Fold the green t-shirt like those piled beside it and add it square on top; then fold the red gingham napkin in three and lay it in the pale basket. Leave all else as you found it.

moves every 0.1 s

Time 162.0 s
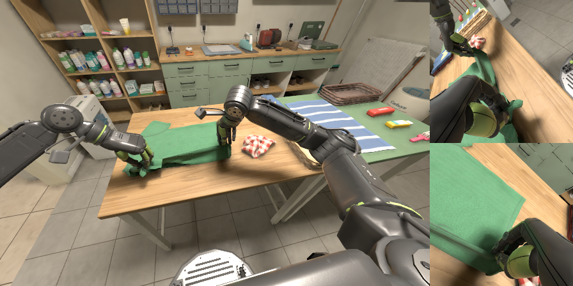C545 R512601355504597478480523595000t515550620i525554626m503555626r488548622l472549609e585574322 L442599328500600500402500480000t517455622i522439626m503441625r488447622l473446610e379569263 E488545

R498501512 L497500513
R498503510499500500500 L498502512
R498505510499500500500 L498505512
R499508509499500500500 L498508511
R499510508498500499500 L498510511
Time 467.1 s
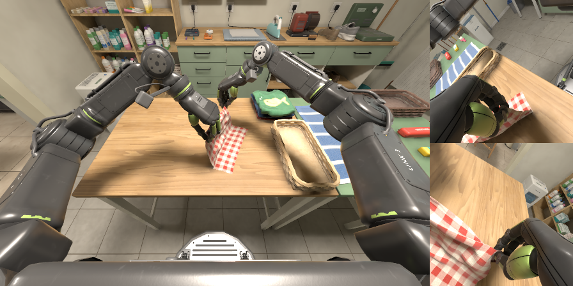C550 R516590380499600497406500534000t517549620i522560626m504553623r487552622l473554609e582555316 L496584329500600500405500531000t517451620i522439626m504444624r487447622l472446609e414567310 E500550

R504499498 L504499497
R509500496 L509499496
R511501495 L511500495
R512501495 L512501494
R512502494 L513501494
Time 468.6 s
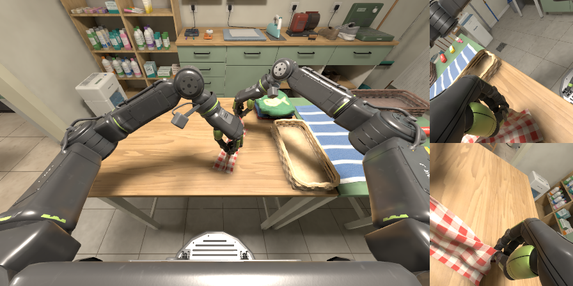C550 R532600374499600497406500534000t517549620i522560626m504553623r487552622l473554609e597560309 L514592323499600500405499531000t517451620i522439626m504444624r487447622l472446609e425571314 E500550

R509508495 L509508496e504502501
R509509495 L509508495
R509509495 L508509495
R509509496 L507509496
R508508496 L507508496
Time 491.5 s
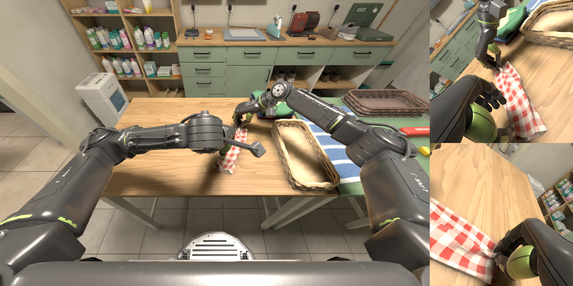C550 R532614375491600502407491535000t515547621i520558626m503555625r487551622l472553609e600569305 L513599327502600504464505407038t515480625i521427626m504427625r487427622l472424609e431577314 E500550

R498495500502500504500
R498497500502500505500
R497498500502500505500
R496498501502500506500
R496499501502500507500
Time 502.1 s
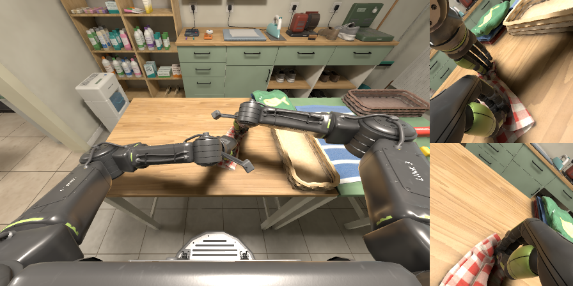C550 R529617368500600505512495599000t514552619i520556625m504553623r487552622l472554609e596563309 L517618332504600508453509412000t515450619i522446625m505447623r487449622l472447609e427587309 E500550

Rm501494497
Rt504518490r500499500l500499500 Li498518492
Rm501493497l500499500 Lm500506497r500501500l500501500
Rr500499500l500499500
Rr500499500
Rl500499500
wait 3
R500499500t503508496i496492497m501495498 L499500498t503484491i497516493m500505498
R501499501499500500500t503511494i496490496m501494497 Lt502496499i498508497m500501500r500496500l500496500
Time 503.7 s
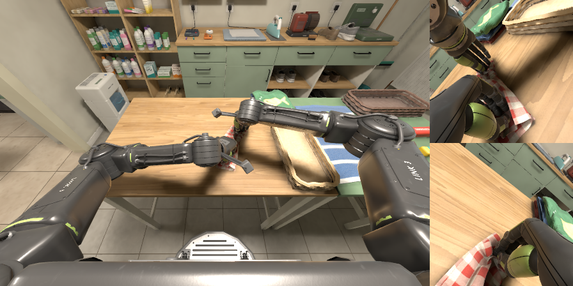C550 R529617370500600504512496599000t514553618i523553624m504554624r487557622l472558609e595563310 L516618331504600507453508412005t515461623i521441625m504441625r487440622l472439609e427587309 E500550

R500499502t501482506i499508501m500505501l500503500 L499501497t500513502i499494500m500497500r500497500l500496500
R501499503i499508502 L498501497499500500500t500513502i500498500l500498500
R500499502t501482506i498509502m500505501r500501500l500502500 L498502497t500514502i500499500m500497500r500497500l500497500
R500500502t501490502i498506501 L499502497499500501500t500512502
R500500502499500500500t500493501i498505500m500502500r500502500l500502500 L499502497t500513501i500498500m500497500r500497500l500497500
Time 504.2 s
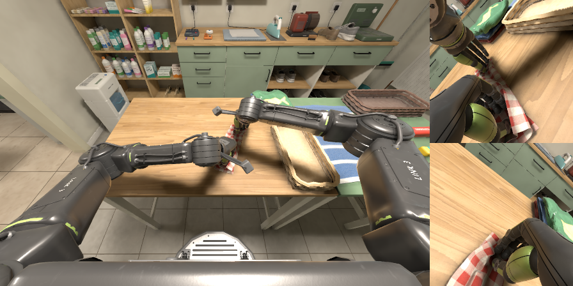C550 R529617371500600503512497599008t515537624i520561625m504559625r487559622l472561609e595562310 L516618331503600506453507412018t515469624i521436625m504437625r487436622l472434609e427587309 E500550

R500500502t500494501 L498502497t500513501
R500500502t500494501i500504501m500502500r500502500 L498503496t500514501i500497500m500497500r500497500l500497500
R500500502t500495501i501502501 L498503496499500501500
R500500502499500500500t500496501i501502501m500502500l501501500 L498503496t501512501i500497500m500496500r500497500l500497500
R500500502t500497501 L498503497499500500500
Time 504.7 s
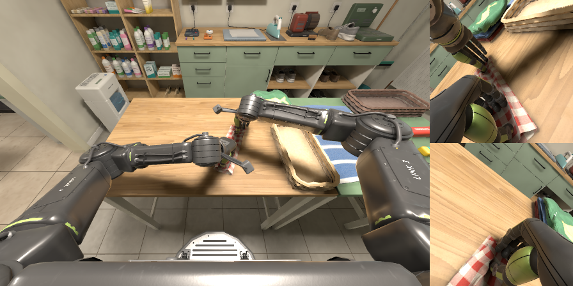C550 R530617373500600501512499599017t515531625i520563626m504561625r487561622l472563609e594562310 L516618330502600505453506412029t515476624i521432625m504432625r487432622l472430609e427587309 E500550

R500500502t500497500i501502500r500501500l500502500 L498503497499500500500t501512501i500497500m500497500r500497500l500497500
R500500502 L498503496m500498500
R500500502499500500500 Lt501511502
R499496501t500501500i501501501 L499503496t500506501m500501500r500503500l500503500
R499492500t500506499i500499500r500495500l500495500 Lt501495500i500503500m500502500r500506500l500506500
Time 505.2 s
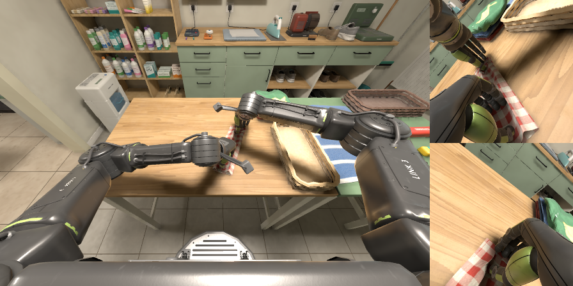C550 R530616374499600500512500599020t515528625i521564626m504562625r487562622l472565609e593562311 L515617329502600505453505412035t515480624i521429625m504430625r487430622l472428609e427587309 E500550

R500487500t501511497i500495498m501498499 Lt501487498i500506499m500504499
R500484500t500502500i500498500m500501501r500502500l500501500e500490501 Lt502483497i500508499m500504499
R499483499m500501501 L499503500500500500500t501489498i500505499r500502500l500502500
R499485499 Lt500497500i500502500m500503500r500503500l500503500
R500491499 Lt500503501r500504500l500504500
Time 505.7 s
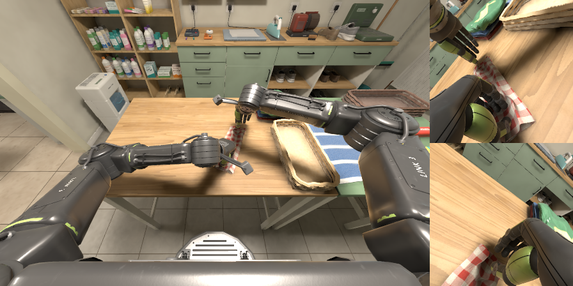C550 R530609374500600500512500599015t515532624i521562626m504562626r487563622l472564609e594558311 L515618329502600504453504412014t516465622i521437624m504435624r487436622l472434609e426587309 E500550

L500500499t499504502i500499501
Lt499505502r500503500l500503500
hold
Lm500501500r500502500l501502500
Lm500501501
Rt500497500i500503500m500503500r500502500l501503500 Lr500501500
R499499499501501500500 L499498499i500501500r500501500l500501500
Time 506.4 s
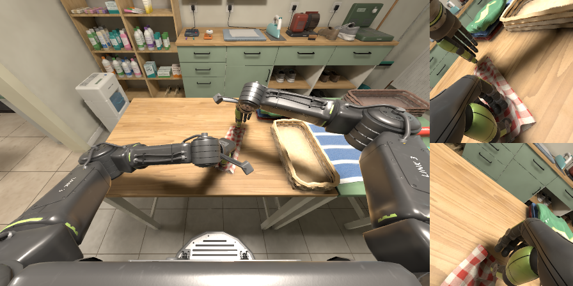C550 R530608374500600500512500599019t515530625i521564626m504564626r487564622l473566609e594558311 L515618329502600504453505412015t515467623i521436625m504437625r487441622l473439609e426587309 E500550

Rt500495500i500505500m500505500r500505500l500505500 L499495499m500501500
R499499499501501500500 L500493499r500501500l500501500e500492504
R499499499501502500500t500495500i500505500m500505500r500505499l500505500 L499492497e500493503
R499499498 L497493494t500504500i500496500m500496500r500495500l499495500
R499499498501502500500t500495500i500505500m500505500r500505500l500505500 L496494492t500508500i500492500m500491500r500488500l500491500
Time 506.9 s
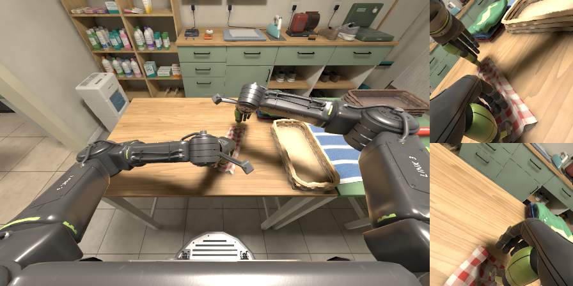C550 R529608374499600502515498599031t515524625i521570626m504570626r487571621l473573609e593558311 L514615327502600504453505412022t515472624i521435625m504435625r487439622l472437609e426585309 E500550

R500500499t500496500 L496496490t500511500i500488500m500487500r500484500l500486500
R499501499501501500500t500495500i500505500m500505500r500505500l500505500 L496499492r500488500l500489500
R499501499501502500500t500496500 Lm500495500r500493500l500491500
R499501498 L499501498
R500501498 L500502499
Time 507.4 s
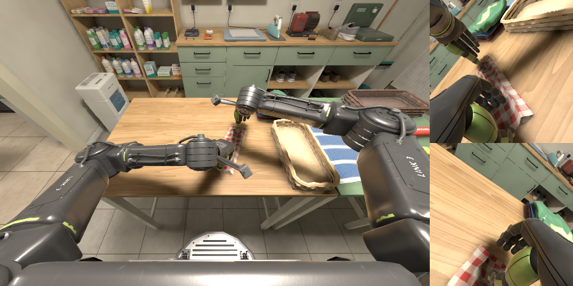C550 R529609374499600503518497598043t515518624i521576626m504576626r487576621l472578609e593559311 L513615325502600504453505412042t515482624i521424625m504424625r487424622l472422610e425585309 E500550

R500502499501501499500 L500502499
R500503499 L500503499
R499503499 L500504499
R499503499 L499504499
R500505499 L499503499
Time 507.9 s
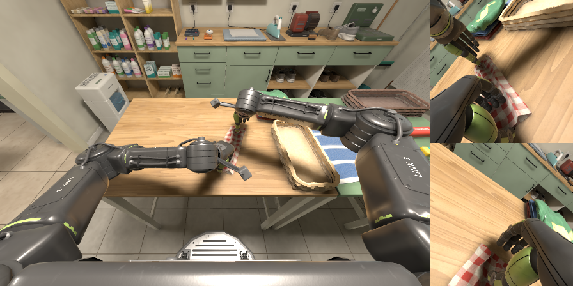C550 R529612374500600504519496598043t515518624i521576626m504576626r487576621l472578609e592560311 L513617325502600504453504412043t515482624i521424625m504424625r487424622l472422610e425587308 E500550

R500508499 L500503500
R500511499 L500502500
R499512499 L500502499
R500510499 L500503499
R500505499
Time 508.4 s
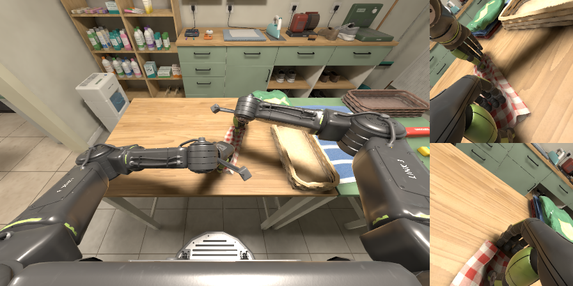C550 R529617374500600504519496598043t514518624i521576626m504576626r487576621l472578609e592563312 L513618325502600504453504412043t514482624i521424625m504424625r487424622l472422610e425587308 E500550

Rt501500500 Lt501500501
hold
hold
hold
R500503499499501500500t501502500i500497499m500499499r501493500l500493500 L500503500500500500500t501496500i500501500m500501500r500505500l500505500
R500502499497501501500t501507499i499494499m500497499 L500503501499500501500t502488498i500505499m500503499
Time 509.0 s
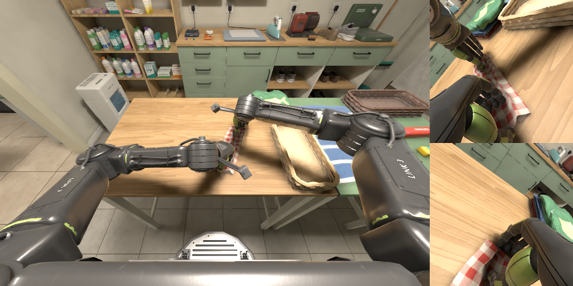C550 R529617374500600502520498598041t514519624i521574625m504575625r488572621l472574609e592563312 L513618325502600503453503412042t514482625i521425625m504425625r487427622l472425610e425587309 E500550

R499502498t501505500i500496500m500498500 L500502502t502476494i500511498m500507498
Rt502516497i500492498m500495499r500498500l500498500 L501502502t504465488i500517496m500509497r500502500l500502500
R500501497t503528492i500485496m500492498r500498500l500498500 L501501501t503473490i500515497m500509498r500503500l500503500
R500501496t504532489i499483495m500490497r500497500l500497500 L501500500t501487496m500507499r500505500l500505500
Rt502521492i499488497m500492498r500496500l500496500e501497500 L501499500501500499500t499501503i500505500m500504501r500506500l500506500
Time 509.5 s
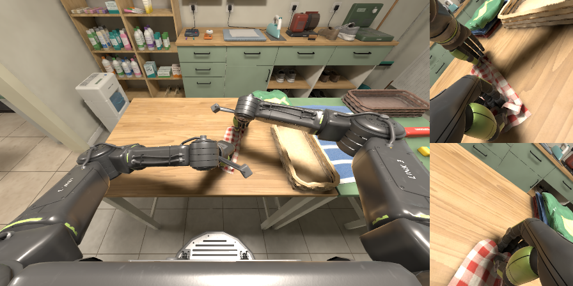C550 R529618372499600501519500598004t517543618i521559622m504565623r488567621l472569609e592563311 L514618326501600503453503412000t518451616i521438623m504436623r487433622l472431610e426587308 E500550

R500499498t501509497i500494499m500494500r500495500l500495500 Lt499505504i500504500r500505500l500505500
R499499498t500502500i500496500m500497501r500495500l500495500 L500500500t499509504i500502500m500500501r500502500l500502500
R499499498t500499502r500495500l500495500 Lt499514505i500498501m500498501r500499500l500499500
R499500497t499496503i500499501r500496500l500496500 L501500500t498516505i500495502m500497502r500497500l500497500
R500500497t499496502m501499500r500497500 L501500500501500500500i500496502m500499502r500499500l500499500
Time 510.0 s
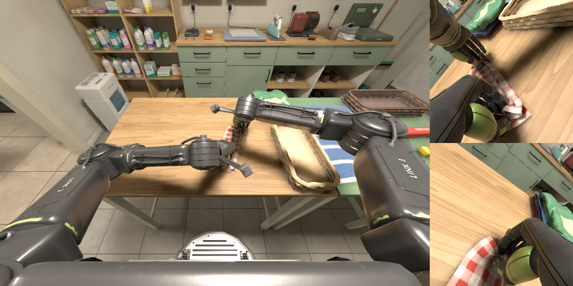C550 R529617372499600501520499598005t516540621i521558624m504563624r488560621l472562609e592562311 L514618327502600504453504412013t516464623i521437625m504435625r487434622l472432610e426587309 E500550

R500500497t499495502i500502501r499500500l501500500 L500500501t499509502
R499500497t499492502i500504501m500502501r500501500l500501500 L500501501t499505501r500504500l500504500
R499500497t499491503i500505502m500500502r500504500l500504500 Lt500497499i500503499m500501499r500506500l500506500
R499500497t499494502i500502501m500498501r500502500l500502500 L500501500501500500500t501489497i500507498m500503498
R500500497t500506499i500496499m500499500r500497500l500497500 L500501501t502478492i499512496m500506497
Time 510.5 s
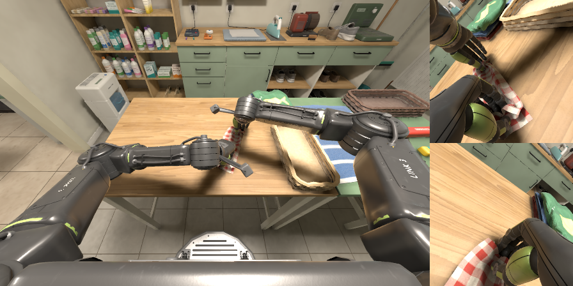C550 R528617371499600501520499598015t515533624i521562626m504562625r488562621l472564609e593562311 L515618328502600505453505412010t515463622i521439624m504437624r487440622l472438610e426587309 E500550

R500501497t502519494i500489496m500496498r500495500l500495500 L501500501t503472487i499515494m500507497
R500501497501500499500t503527488i499485494m500494497 L501499501501500499500t503478489m500506498r500501500l501501500
R499500497t503524488i499487495m500493497 Li500513495
R499499497t503522489i499486495r500499500l500499500 L500500501t503481490i500514495m500505498r500502500l500502500
R499499497t504522488 L501500501501500500500t503481490i499515495m500506498r500502500
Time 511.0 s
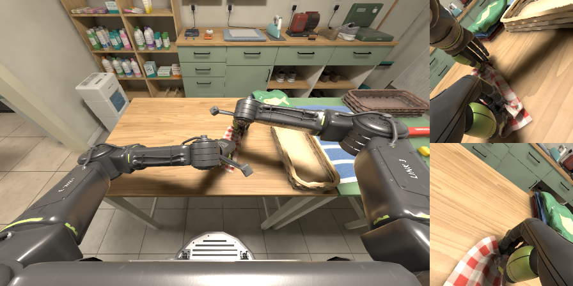C550 R528617370500600502520498598000t515544621i520557624m504559623r488557621l472559609e593562311 L515618329503600506453507412000t516453620i522441624m504441623r487442622l472440610e426587308 E500550

R499499497t504523488i500484494m500494498r500498500l500498500 L501500501502500499500t503481490m501507498r500502500l500502500
Rt504524488m500493498 L500500501502500499500t503480490i499516494r500502500l500502500
R500500497r500498500 L500500501m501507498
R500500497501500500500t504524487i499483493m501492497l500499500 L500500501501500500500t503479489i499517493r500502500l500502500
Rt504525487i499482493r500498500l500498500 Lt503478488m500508497
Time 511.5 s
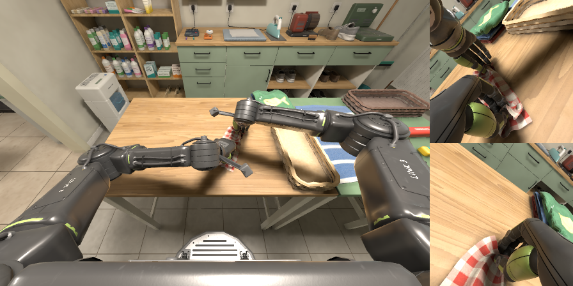C550 R528617369500600503519497598000t515545621i520558625m504559624r488555622l472557609e593562311 L516618330504600509453510412000t516453620i522442625m505442624r487445622l472443610e426587308 E500550

Lr500502500l500502500
hold
Ri500481492
Rm500491497
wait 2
Rt504526486r500499500
Rl501499500
Lm500508497
hold
R500500499 Li498518493
R500498499 L500499499
R500496499 L500497499t503478488
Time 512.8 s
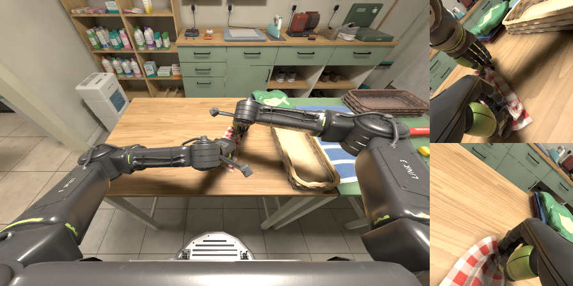C550 R528617369500600503519497598000t515545622i519558625m503558625r488552621l473554609e593562311 L516618330504600509453510412000t517452620i523442625m504443624r487446622l472444610e426587308 E500550

R500494499i500480492 L500494499t503478488r500501500l500501500
R499492499 L500492499i496518493m501507497
R499490499 L500491499t503479489
R499489499m501491496 L500490499i497519492
R500489500 L500489499m501507497r500501500l500501500
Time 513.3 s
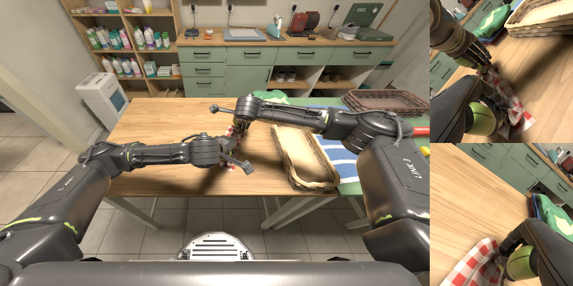C550 R528613368500600503520497598000t514545622i517558625m503558625r488552621l473554609e593561311 L516614329504600509453510412000t515450620i521441626m504445624r487447622l472445610e427586309 E500550

R500489500 L499490499t505479488i498521491e501493503
R500489499 L499490499r500501500e499493503
R499490499 L499490499m500508496e500493503
R499490499 L500490499t507479488
R499490499 L500490500
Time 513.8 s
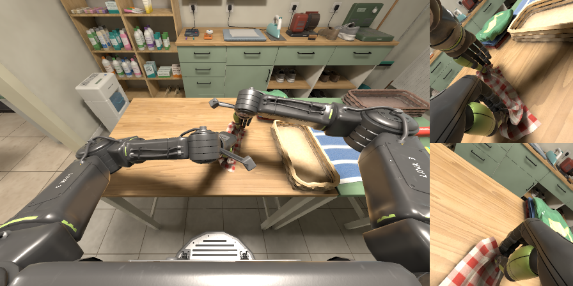C550 R528608368500600503520497598000t514545622i517558625m503557625r488552621l473554609e594558311 L516609329504600509453510412000t511450620i517440626m503445625r487448622l472446610e427582311 E500550

R500490499 L500490500
R500491500 L500492499
R500493500 L500494499
R499496499 L499495499
hold
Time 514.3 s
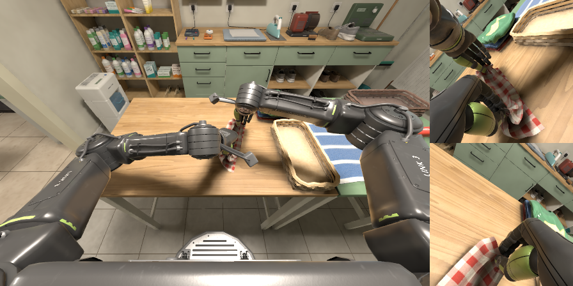C550 R528604369500600503519497598000t514545622i517558625m503557625r488552621l473554609e593557311 L516606329504600509453510412000t512450620i517440626m503445625r487448622l472446610e428581312 E500550

hold
L500499499
R500498499
R500496499 L500496499
R500492499 L499492499
R499489499e499491501 L499489499
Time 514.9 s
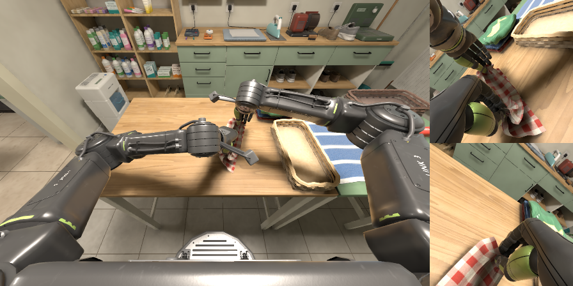C550 R528602368500600503519497598000t514545622i517558625m503557625r488552621l473554609e594556311 L515603329504600509453510412000t512450620i517440626m503445625r487448622l472446610e428580312 E500550

R499487499 L500488499
R499486499 L500486499
R500484500 L500485499
R500485499 L500485499
R499484499500499500500 L500484498
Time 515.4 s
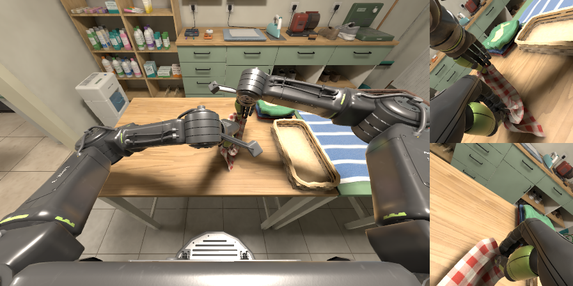C550 R528595368500600503519497598000t514545622i517558625m503557625r488552621l473554609e593551311 L516596329504600509453510412000t512450620i517440626m503445625r487448622l472446610e430576314 E500550

R499483498500498500500 L501484498500499500500
R499483498500498500500 L502484497500498500500
R498484497500497500500 L503484496500497500500
R497484497500496500500 L503484495500497500500
R497485496500495500500 L504485494500496500500e509484505
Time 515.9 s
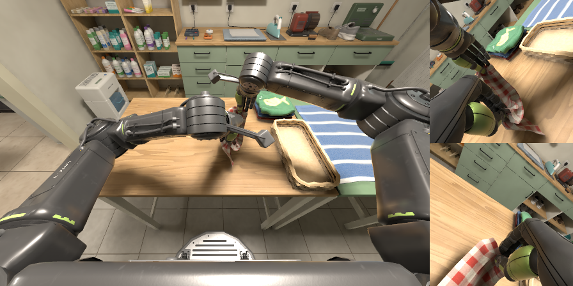C550 R527586368500600503513497599000t514545622i517558625m503557625r488552621l473554609e594548311 L517587328504600509457509410000t512450620i517440626m503445625r487448622l472446610e434571316 E500550

R497485495500495500500 L504485494500495500500e507475506
R497485495500494500500 L505486493500495500500e506473506
R497486495500494500500 L505486493500495500500e506473505
R497487495500494500500 L505486493500495500500e507476504
R496488495500494500500r500499500 L506488493500495500500e509480503
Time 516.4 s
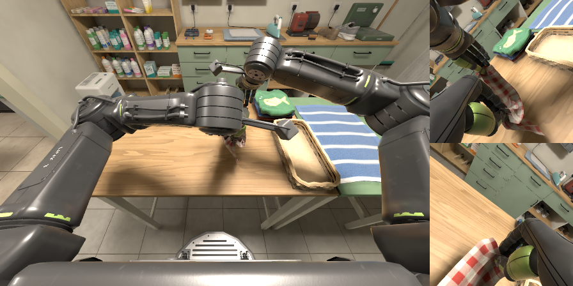C550 R526580366500600503503497600000t514545622i517558625m503557625r488552621l473554609e595544310 L520580325503600509465509407000t512450620i517440626m503445625r487448622l472446610e439557319 E500550

R496489495500494500500 L506489493500495500500e511483502
R497488495501494500500 L505489494500495500500e509483501
R497492495500495500500 L504492495500496500500l501501500e509485500
R497493495500495500500 L504493495500496500500e508487500
R497493496500495500500 L504493495500496499500e508486499
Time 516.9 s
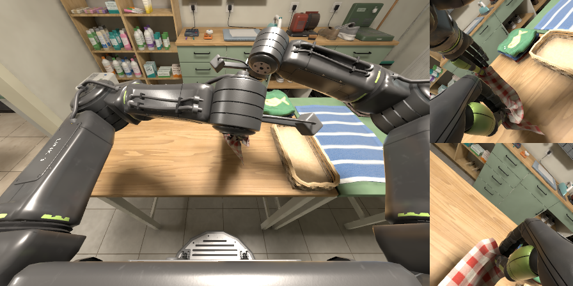C550 R524575363499600503493497600000t514545622i517558625m503557625r488552621l473554609e596543309 L523576322502600509474509404000t512450620i517440626m503445625r487448622l473447610e444548319 E500550

R497494496500496500500 L503494496500497499500e504487499
R497496497 L501495497500498500500e503490499
R498496498500499500500 L500497498e500490499
R499498498500499500500 L500498498e500493499
Le499498500
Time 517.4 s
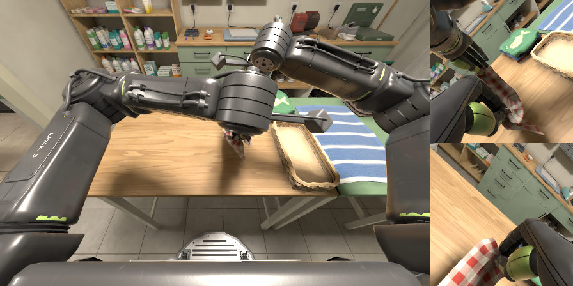C550 R524574362499600502488497599000t514545622i517558625m503557625r488552621l473554609e597542309 L524575321502600509477509403000t512450620i517440626m503445625r487448622l473447610e446542319 E500550

R499499499
hold
hold
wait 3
B500498500
B500491500
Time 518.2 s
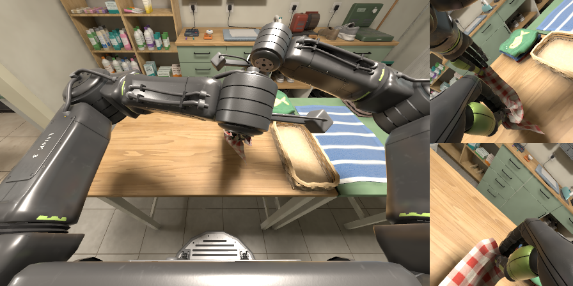C550 R524574362499600502488497599000t514545622i517558625m503557625r488552621l473554609e597542308 L524575321502600509477509403000t512450620i517440626m503445625r487448622l473447610e446542319 E500550

B500480500
B500469500
B500459500
B500452499
B499447499
